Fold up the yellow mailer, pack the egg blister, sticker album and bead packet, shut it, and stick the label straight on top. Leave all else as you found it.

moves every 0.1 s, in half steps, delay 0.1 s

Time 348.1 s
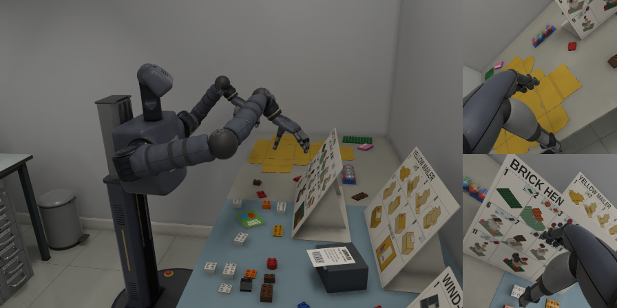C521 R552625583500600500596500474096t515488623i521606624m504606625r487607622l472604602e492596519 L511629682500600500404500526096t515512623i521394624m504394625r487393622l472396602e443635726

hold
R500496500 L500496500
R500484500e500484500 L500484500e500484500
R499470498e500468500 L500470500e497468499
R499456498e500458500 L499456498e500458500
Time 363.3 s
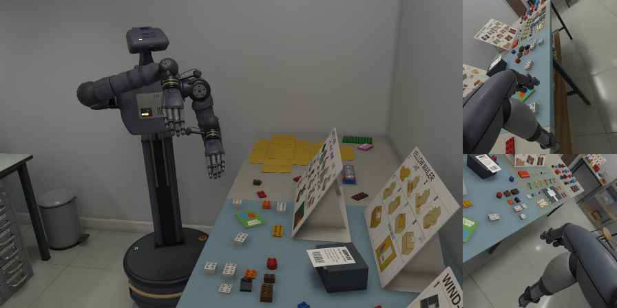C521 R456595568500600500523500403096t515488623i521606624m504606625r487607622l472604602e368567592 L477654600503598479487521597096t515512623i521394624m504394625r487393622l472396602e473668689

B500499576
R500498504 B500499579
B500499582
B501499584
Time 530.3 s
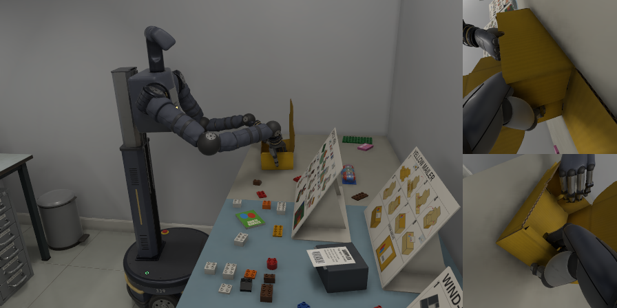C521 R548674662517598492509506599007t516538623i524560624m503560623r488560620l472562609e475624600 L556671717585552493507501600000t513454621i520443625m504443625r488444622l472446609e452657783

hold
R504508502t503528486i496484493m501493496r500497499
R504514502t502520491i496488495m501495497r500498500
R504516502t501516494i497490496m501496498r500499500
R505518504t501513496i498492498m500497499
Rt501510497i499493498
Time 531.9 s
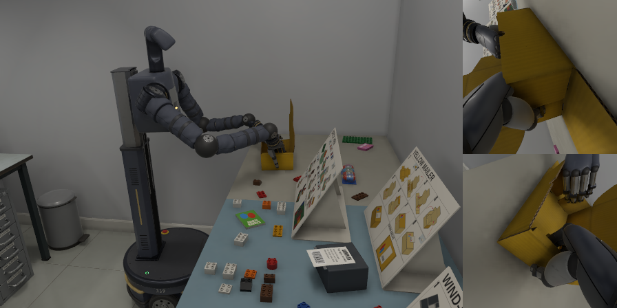C521 R547675662526596493509505599007t515538623i520560624m505560623r488560621l472562609e472626598 L556671717585552494507501600000t513454621i520443625m504443626r488444622l472446609e452657783

R502518503503498467500
R502518503503498470500
R504516502501498483500
hold
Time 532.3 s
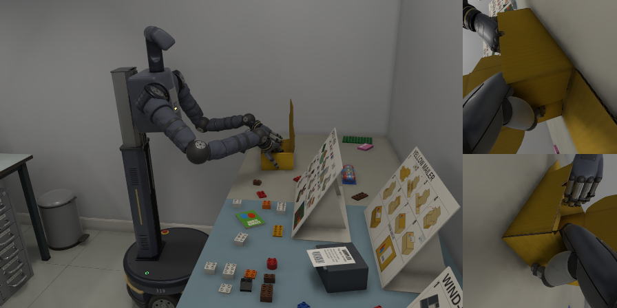C521 R547676662549587495508501600005t515539623i521558624m505559623r488559621l472560609e464630592 L556671717585552493507501600000t513454621i520443625m504443625r488444622l472446609e452657783

R508514505500500500500
hold
hold
R505516504499500491500
R504516502498500482500t504523490r500496498
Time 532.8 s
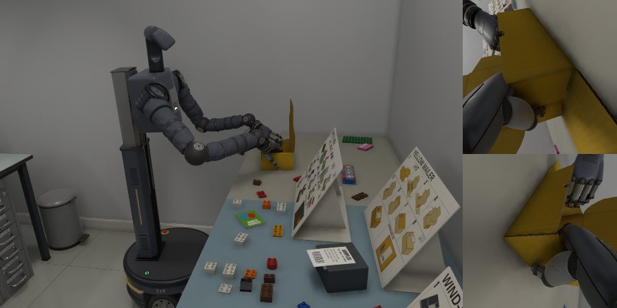C521 R547676662552585496508500600005t515538623i521558624m505559623r488559621l472560609e463630591 L556671717585552494507501600000t513454621i520443625m504443625r488444622l472446609e452657783

R501516502497500480500
R501516502498498482500
R501518502499498487500i499490497
Ri499491497
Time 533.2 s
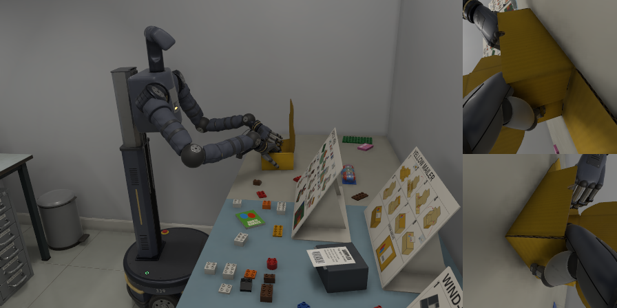C521 R548675662562579495508500600005t517538623i521557624m505558623r487558620l472560609e459632590 L556671717585552494507501600000t513454621i520443625m504443625r488444622l472446609e452657783

Rr501498499
R503520501
hold
Rt502524489
hold
Rt501524489
Rt501522491i500492497
R503526501t500520492i500494497m500497498r500499500
R503530501500498496500t500518493i500495498
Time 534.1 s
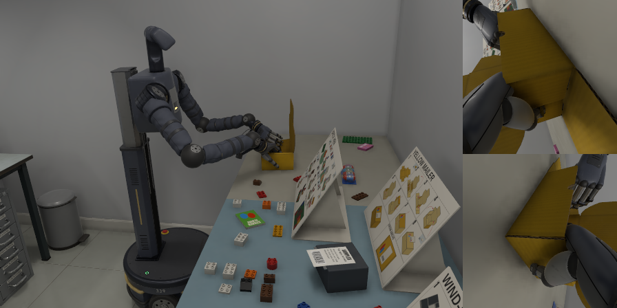C521 R548675662561579494509500600005t516537623i521557624m505558623r488558620l472560609e459632590 L556671717585552494507501600000t513454621i520443625m504443625r488444622l472446609e452657783

R502536499t501519492i500494498m499500501r500501501
R500540500 L502538503501502494500
Rt502518493
R502540499500496496500t502517493i500495498r500499500
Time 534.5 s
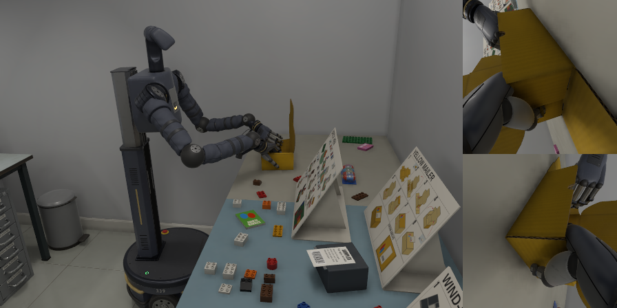C521 R547675662561579494510500600005t515537623i521557624m504559624r488559621l472560609e459632590 L555671717585552494507501600000t513454621i520443625m504443626r488444622l472446609e452657783

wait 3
Rt503527487i499490496m501497498r500498499
Rt505538479i499484493m501493497r500496499
Rt506538478
Rt506539477i499482492m500492497l500499500
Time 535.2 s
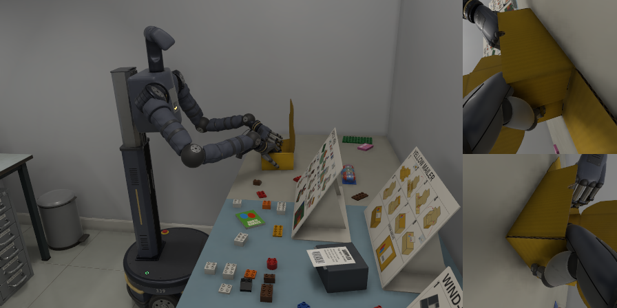C521 R547675662560580494510500600004t515538623i521556623m505557623r488558621l472560609e460632590 L555671717585552494507501600000t513454621i520443625m504443626r488444622l472446609e452657783

Rr500496499
hold
Ri493484493
Rr501496498
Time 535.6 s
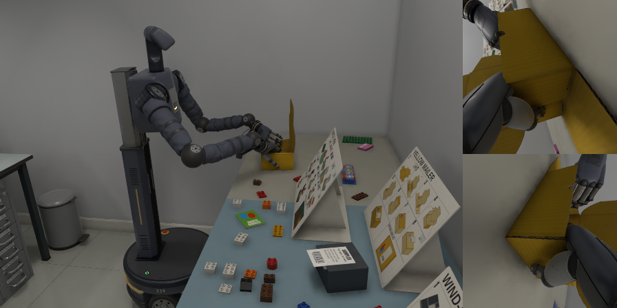C521 R548675662561579494510500600003t516538623i527555624m504556623r488557621l472559609e459632590 L555671717585552494507501600000t513454621i520443625m504443626r488444622l472446609e452657783

hold
Ri500482491
hold
hold
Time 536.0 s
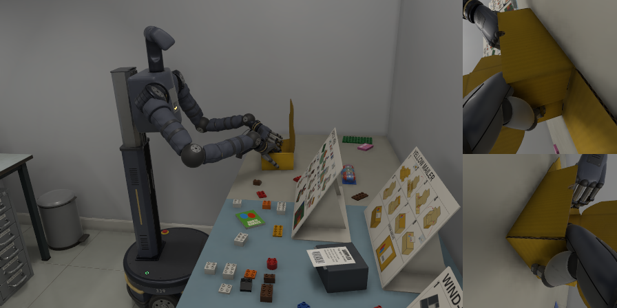C521 R547675662560580494509500600003t515538623i523555624m504557623r488557621l472559609e460632590 L555671717585552494507501600000t513454621i520443625m504443626r488444622l472446609e452657783

R503530501498496501500t505537479i494486493m500494497r500497499
R504520500499496510500t504531485i492490495m500497498r500498500
R507514500502498515500t503524490i494493497m500499499r500499500
R510506501503498520500t504519492i498494497
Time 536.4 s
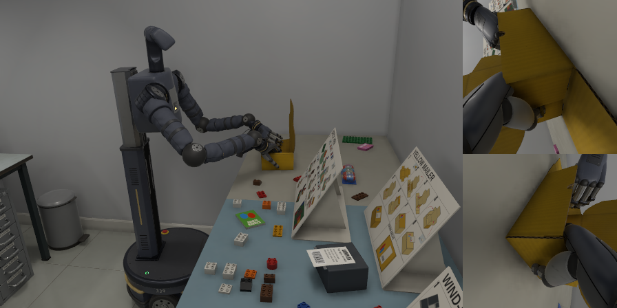C521 R547676662556583494509501600004t514538623i521557624m504557623r488558621l472559609e461631590 L556671717585552494507501600000t513454621i520443625m504443626r488444622l472446609e452657783

R513504502502498527500t504516495i500495498m501499500
R514504503502498534500t504513496
R514504503502500534500t503511496i500495498m500499500r500498499
R511506503502500529500
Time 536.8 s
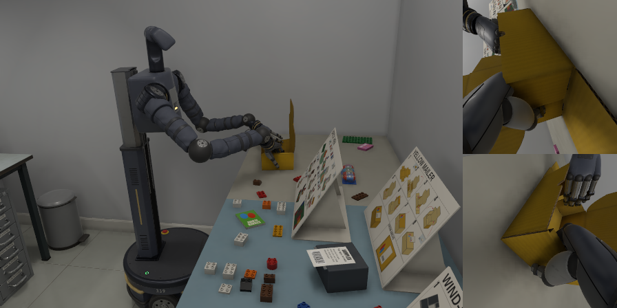C521 R548675662538593497508501600005t514538623i521558624m505558624r488558621l472559609e466628593 L556671717585552494507501600000t513454621i520443625m504443625r488444622l472446609e452657783

R508506502503500520500t501510497i499496499r500499500
Ri499497499
Rt501509497
Ri500497499m500499500
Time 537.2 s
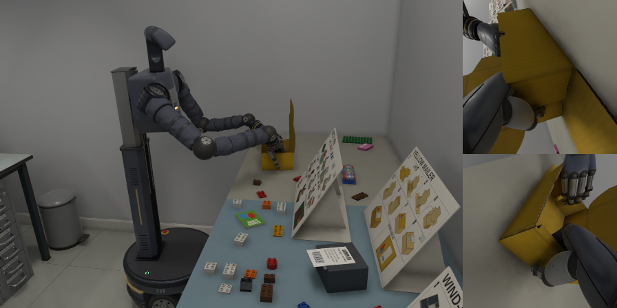C521 R548675662528596498508500600006t514538623i521558624m504559624r488558621l472559609e470627597 L556671717585552494507501600000t513454621i520443625m504443625r488444622l472446609e452657783

Rr500498499
hold
R507508503499500503500t501511497i500496499 Lt508470482i500522490m500511494
R508508502501500509500t502517494i500493498m500497499r500498499 Lt507475486i500519492m500510495r500505498
R511506503501500516500t502518493i500493497 Lt505482492i500514495m500507497r500504499
R513506502500500519500t502519493i500492497m500496499l500498500 Lt502494498i501505499m501502499r500501500
R514506503500500519500t501518493 Lt500501500i499499500m501499500r500499500l500499500
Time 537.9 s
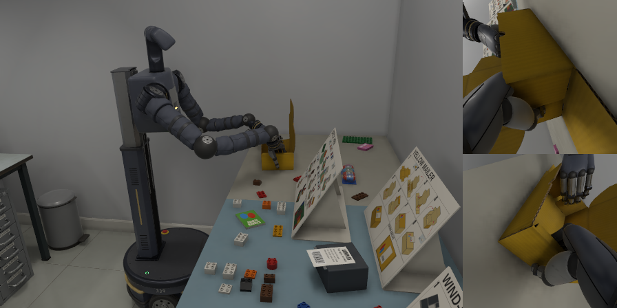C521 R548675662522597498507500600005t515538623i522558625m504558624r488558621l472559609e472626599 L556671717585552494507501600000t513455621i521443626m504443625r487444622l472446609e452657783

Re515488512 Lt500501500i500498500m501498500r501497500l500497500
L502532503t501499499i500500499m500499500r500499500l500499500
R506506501499502503500 L502512503t501500500i499499500m500499500r500498500l500498500
L501488502500502493500t501505500i499496500m500496500r500495500l500495500
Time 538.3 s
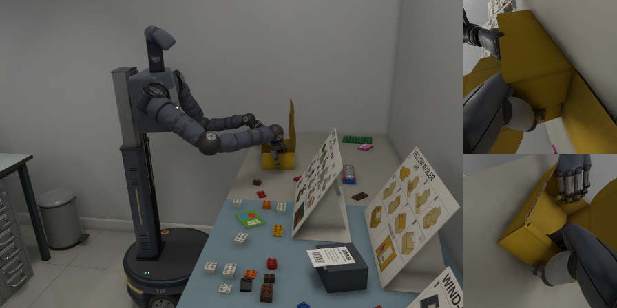C521 R549675662515599498507500600004t514538624i522557624m504558624r488558621l472558609e475624601 L555671717584554494507500600001t512457622i520441626m505441626r488442622l472445609e452657783

L500458500497500502500t502516502i500488500m500490500r500491499l500486500e506498499
L494432499495498515500t502512502i501496500m500497500r500496500l500493500e525490494
L490424495495496526500t501513502i501493500m499493500r500493500l500490500e540482492
R499506498501500502500 L490428495494492532500t501506501i501499500m499497500r500496500l501494500
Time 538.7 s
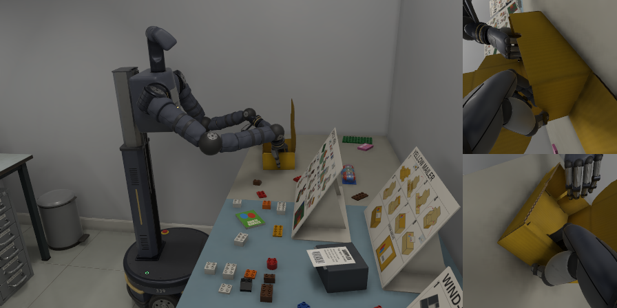C521 R549675663514599498508501600004t514539623i522558624m504558624r487558621l472558609e475624601 L555663718580559494506502600020t514469623i520432626m505434626r488435622l472434609e455656782

L486444490491488531500t500505501i501497500m500495500r500495500l501493500
L482462483486482527500
L480478475483476522500t500503500i500498500m500498500r500498500l500498500
L479490470483472518500m500498500r500498500l500498500
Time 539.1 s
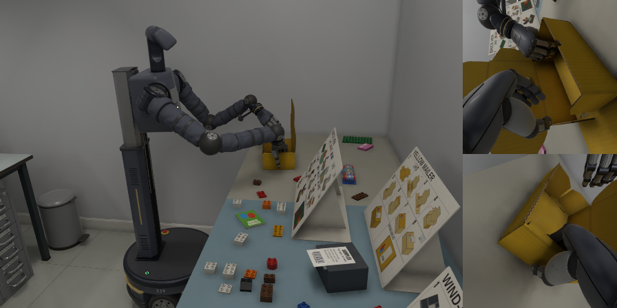C521 R549675663514599499507500600004t514539623i522558625m504558624r487558621l472558609e475624602 L551652715566575496496509600030t514476625i521430626m504430626r488430622l473428609e463653779

L478496469484470517500
Rm501496498l499499500 L478498469484470517500t501502500i500499500r500498500
L481498469483470515500r500499500
L479498470483472515500i500498500m500499500r500499500l500499500e490512473
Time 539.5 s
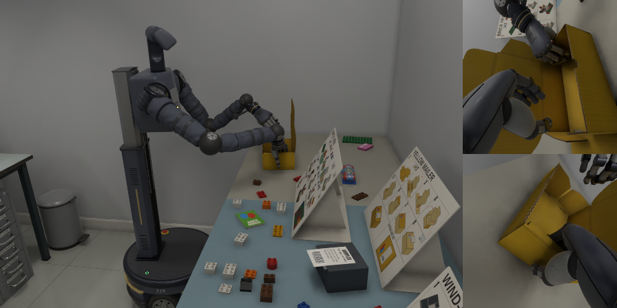C521 R549675663514599499508500600004t514539623i522558625m504558624r487558621l472558609e475624602 L546650709556583499473519594034t515478624i521429626m504428626r488428622l473426609e461657770

L478496469483472515500t500501500e497506483
L479496470482470516500m500498500r500499500l500499500e502502492
L478498469482470516500l500499500e505498497
L479498470483470515500t500501500i500499500r500499500l500499500e509494499
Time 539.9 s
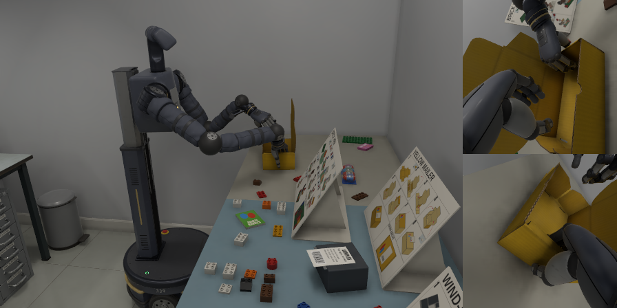C521 R549676663514599499508500600004t514539623i522558625m504558624r487558621l471558610e475624602 L541649703546589499451526583037t515479624i521427626m504427626r488427622l473425609e460658765

L479498470483470515500l500499500e512492497
L479498470482470516500t500502500i500499500m500499500r500499500l500498500e514492496
L479498470482472516500l500499500e516492495
Rt500518493m500495498 L478496469482472516500i500499500r500499500l500499500e519490493
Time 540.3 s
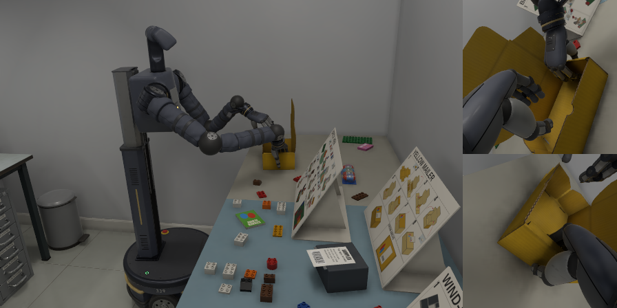C521 R549676663514599499508500600004t514539623i522558625m504558624r487558621l471558610e475624602 L536649696536593497430529566039t515480624i521426626m504426626r488426622l473424609e462657765

L477498467483470518500r500499500e521488489
L479502459483472515500e526486484
L484514432489482512500e534480479
L491526409493492507500e533480463
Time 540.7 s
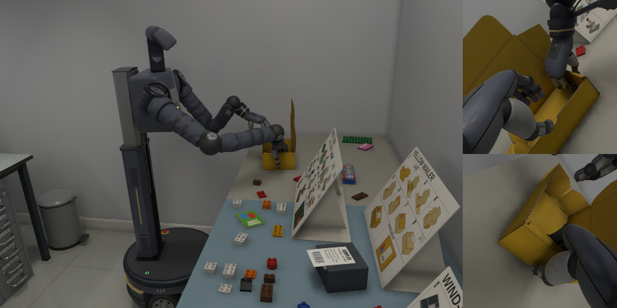C521 R549676663514599499508500600004t514539623i522558625m504558624r487558621l471558610e475624602 L531649688526596491415527546040t515481624i521425626m504425626r488425622l473423609e467655763

L497530408497500502500e520490448
L497526419e507498446
L498516452500502500500e502500466
L500504486500502500500e500500488
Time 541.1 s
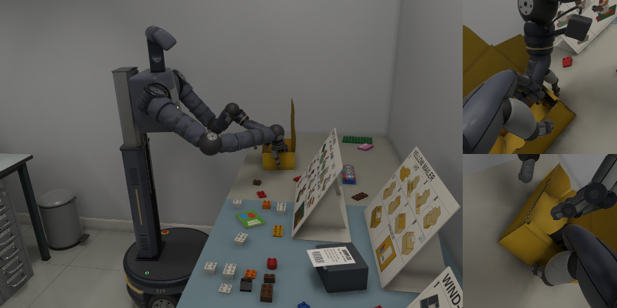C521 R549676663514599499508500600004t514539623i522558625m504558624r487558621l471558610e475624602 L529654670523597489413526542041t515481624i521425626m504425626r488425622l473423609e471652753

L500500500
hold
hold
hold
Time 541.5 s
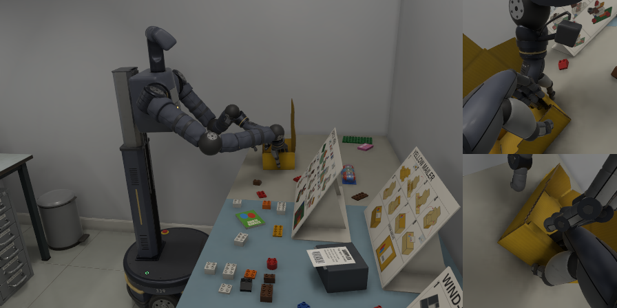C521 R549676663514599499508500600004t514539623i522558625m504558624r487558621l471558610e475624602 L529655668523597489414526543041t515481624i521425626m504425626r488425622l473423609e471652751

L500500500
L497498499
L494496499
L494496499
hold
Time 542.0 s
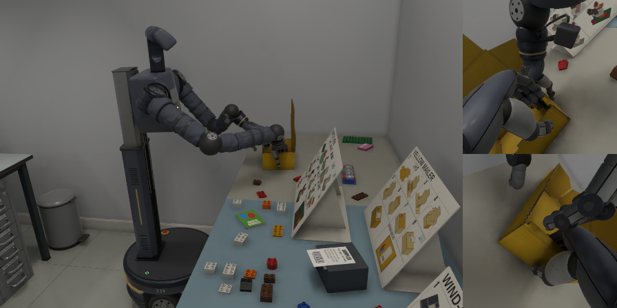C521 R549676663514599499508500600004t514539623i522558625m504558624r487558621l471558610e475624602 L528654668523597488414526543041t515481624i521425626m504425626r488425622l473423609e471652751

hold
L501502502
L508512505
L513522506
L512524504500502500500
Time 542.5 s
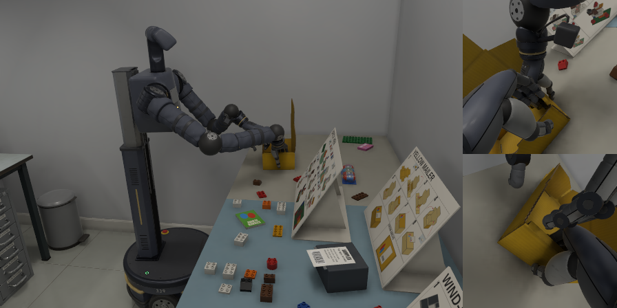C521 R549676663514599499508500600004t514539623i522558625m504558624r487558621l471558610e475624602 L528655668523597489414526543041t515481624i521425626m504425626r488425622l473423609e471652751

L507522503
L503520501
L500518500m500499499
L501524502
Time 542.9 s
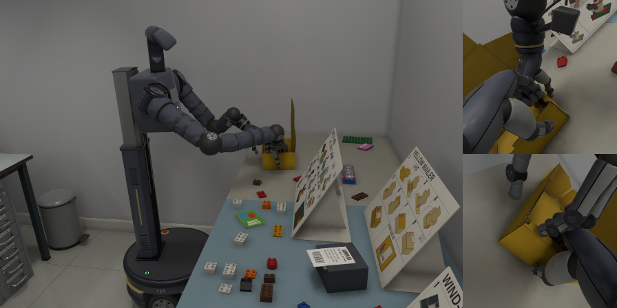C521 R549676663514599499508500600004t514539623i522558625m504558624r487558621l471558610e475624602 L530659669524596488414527544041t515481624i521425626m504426626r488426622l473423609e470653753

L503528501r500498500
L504526502
Li499505499r500497500
Li499506499
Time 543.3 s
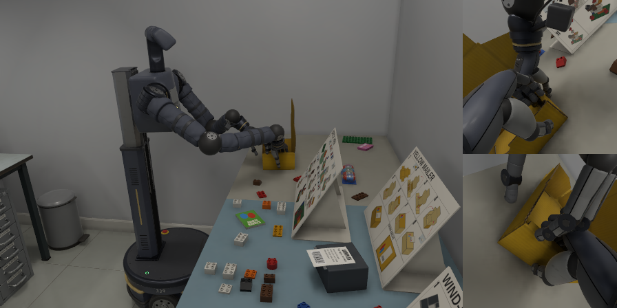C521 R549676663514599499508500600004t514539623i522558625m504558624r487558621l471558610e475624602 L530660668525596487415528544043t515481624i522422626m504425625r488427621l473423609e469654753

Lr500496500
Li499507500
Rt500517493r500499500 Li499508500
Rt500516494m500496498l501500500 L503516505r500495500
Rt500514495i499493498 L502500503504496507500i499509499
Rt499513495i499494498 L501482502505490509500i499510499
